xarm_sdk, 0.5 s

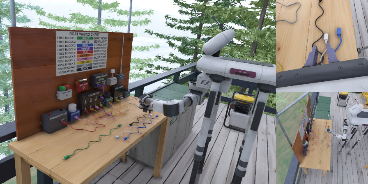R 611 -13 60, 12 -69 -71, -98 -18 0, 26. Base. Camera -52 1485 732, 44 -85 -30, -87 -49 11
arm.set_servo_cartesian([611.5, -13.1, 60.1, 179.7, -44.8, -79.7])
arm.set_gripper_position(199)
base.move(0.0, 0.0, 0.0)

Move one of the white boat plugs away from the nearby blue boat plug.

arm.set_servo_cartesian([605.4, -60.2, 35.8, 179.8, -44.9, -90.3])
arm.set_gripper_position(169)
